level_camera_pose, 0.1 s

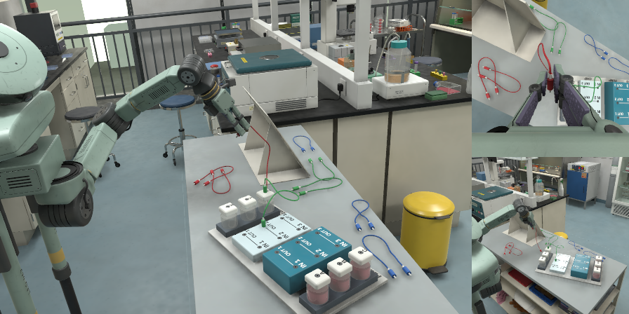R -24 475 1290, 51 83 21, 57 -15 -81, 11. Base. Camera 750, -3 41 91, 100 8 0
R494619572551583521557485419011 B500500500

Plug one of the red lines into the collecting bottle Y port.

R495631568557576532559491419009
